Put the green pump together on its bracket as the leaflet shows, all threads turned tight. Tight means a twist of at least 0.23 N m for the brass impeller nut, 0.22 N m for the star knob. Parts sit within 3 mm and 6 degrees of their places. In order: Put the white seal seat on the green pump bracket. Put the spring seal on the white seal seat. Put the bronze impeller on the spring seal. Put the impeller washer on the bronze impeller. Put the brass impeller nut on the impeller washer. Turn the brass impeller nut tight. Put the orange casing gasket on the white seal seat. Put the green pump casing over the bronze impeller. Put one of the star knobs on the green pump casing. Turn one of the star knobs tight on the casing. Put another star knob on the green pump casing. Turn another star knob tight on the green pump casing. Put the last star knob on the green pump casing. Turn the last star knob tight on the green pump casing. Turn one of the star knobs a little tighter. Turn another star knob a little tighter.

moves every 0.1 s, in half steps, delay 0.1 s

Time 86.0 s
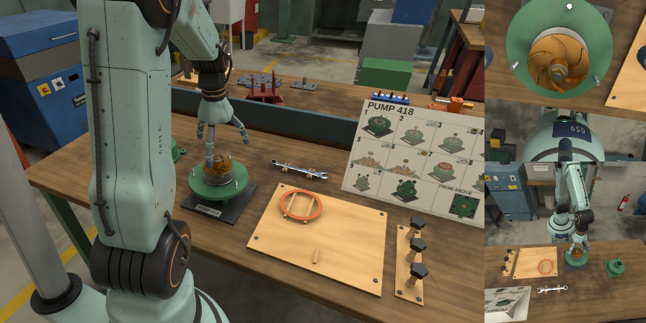C537 R482612418500600500572500431142t500418647i571541646m429541647e469504344

R584506481498470500500
R599530479498466500500
R607544477500460500500
R612550473500456498500
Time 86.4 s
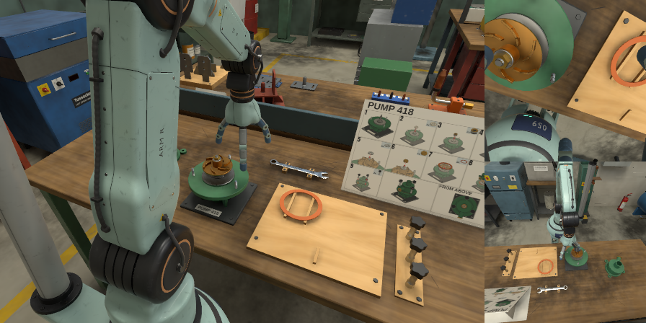C537 R503613413499600500588501453142t500418647i571541646m429541647e472505344

R610548473500456498500
R610548473500456498500
R605554474500456498500
R597562477501460496500
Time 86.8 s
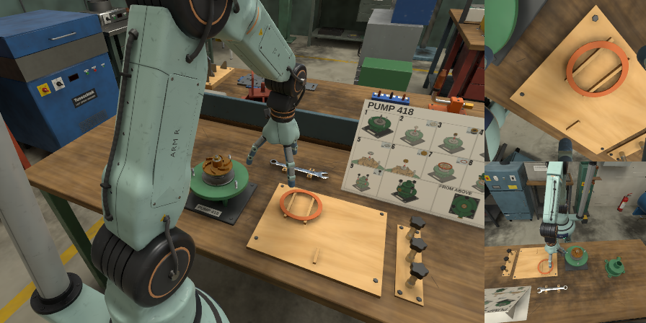C537 R527624407499600500599501484142t500418647i571541646m429541647e482509351

R580574482501464496500
R556584489498468498500
R534582493498474498500
R515568496500484498500
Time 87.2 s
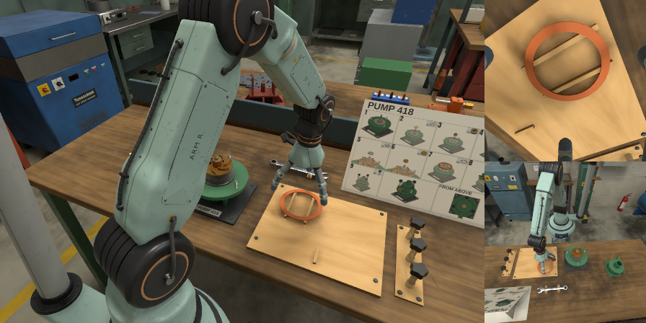C537 R543641403499600500599501511142t500418647i571541646m429541647e495517359

R504544499500492498500
R502518500
R500504500
hold
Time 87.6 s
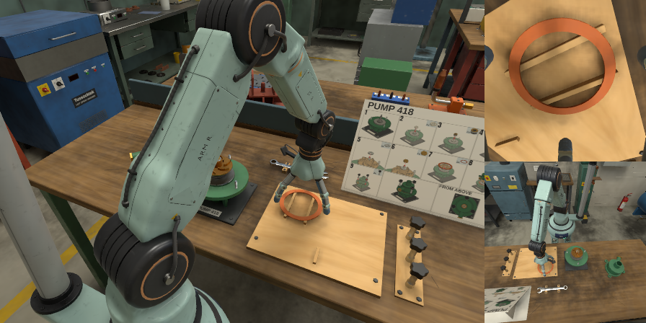C537 R544649403500600500599500516142t500418647i571541646m429541647e500522363

hold
hold
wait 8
R496510501500502500500
R492520501500506500500
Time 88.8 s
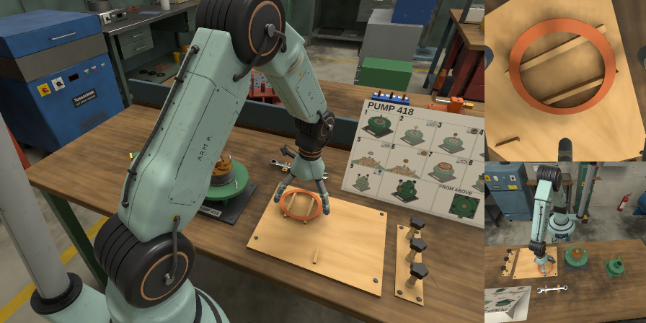C537 R544649403500600500599500516142t500418647i571541646m429541647e500522363

R494526501500508500500
R498526500502508500500
R500526500
R500524500
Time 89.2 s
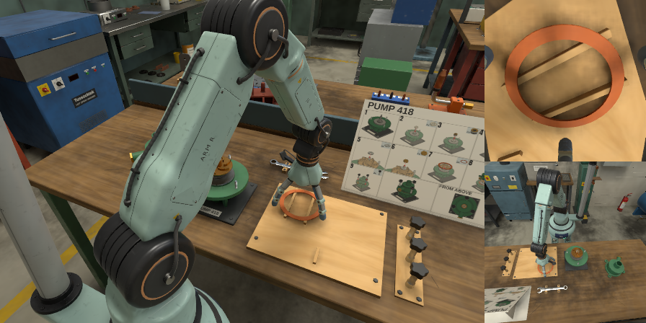C537 R543654403500600500599500511142t500418647i571541646m429541647e502524365

R500514500
R500504500
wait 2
Rt500512500i489494500m511494500
hold
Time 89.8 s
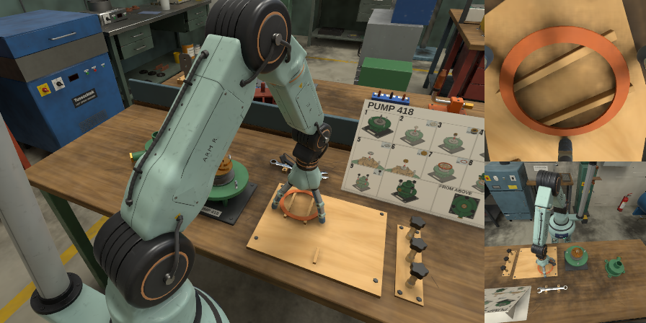C537 R543657403500600501599500511142t500418647i571541646m429541647e503526366

Rt500511500i490494500m509495500
Rt500505500m504497500
Rt500498501i496498501m503498501
Rt500501502i491495502m508495502
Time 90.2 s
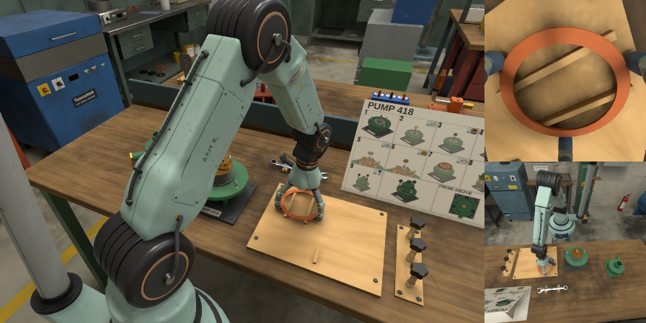C537 R543657403500600501599500511126t500429647i561536646m438536647e503526366

Rt500506502i488493503m512493503
Ri490494502m510495502
R500494500
R500482500
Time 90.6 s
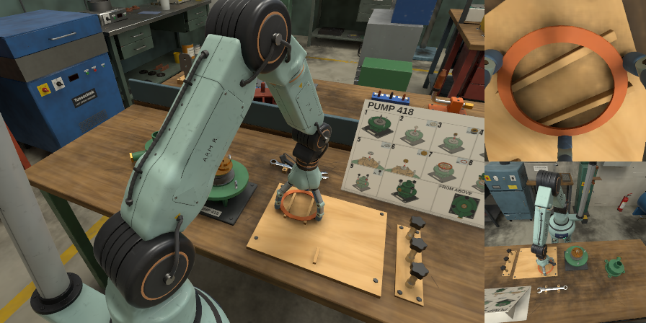C537 R543657403500600501599500511124t500427648i559534647m439534648e503526366

R500468500m509495502
R500454500500496500500
R492438501498488500500
R481418503498478500500
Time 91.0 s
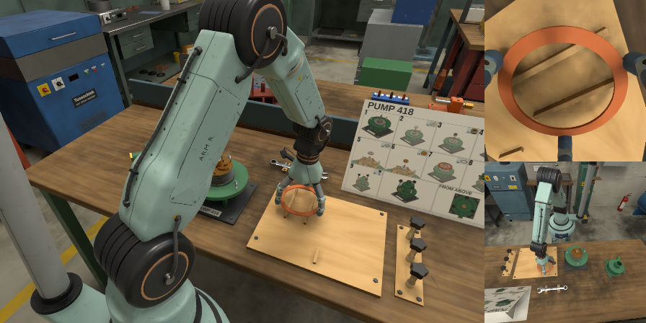C537 R543652403500600501599500511124t500428648i559534647m439535648e500522363

R464412508500470500500
R445418513500468502500i492494502m509494502
R424432518500464502500
R405446523500458500500
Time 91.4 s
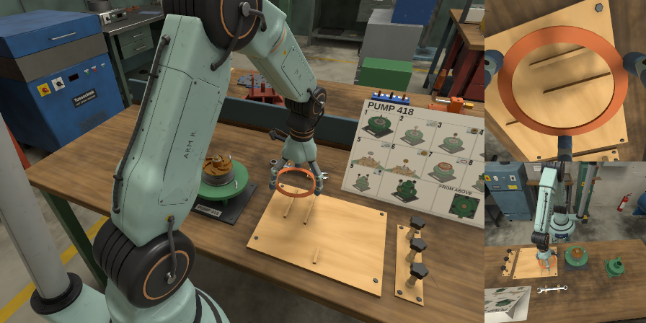C537 R537634404501600500596499529124t500428648i559534647m439535648e490513356

R393454525500456500500
R390456527500454502500
R390458527498454502500
R390460527500456502500
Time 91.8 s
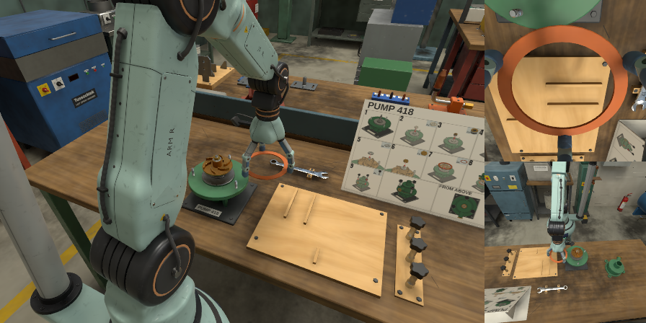C537 R513621411501600501579499561124t500427648i560534648m439534648e477507349

R390462529500458502500
R399472526500464502500
R416498521500468502500
R439532516500474502500i492493502m508494502
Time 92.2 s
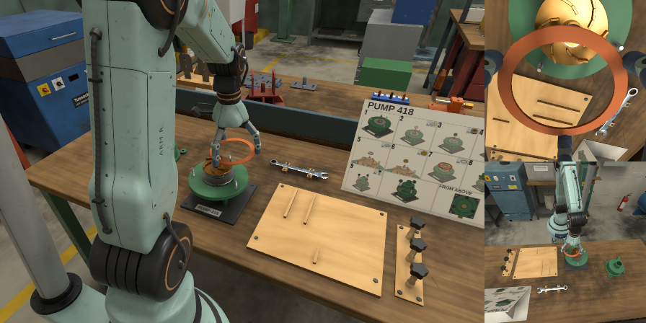C537 R492614416501600500559499581124t500427648i560534648m439534648e470505344

R464554512500482502500
R483558505500488502500
R496540501
R500516500
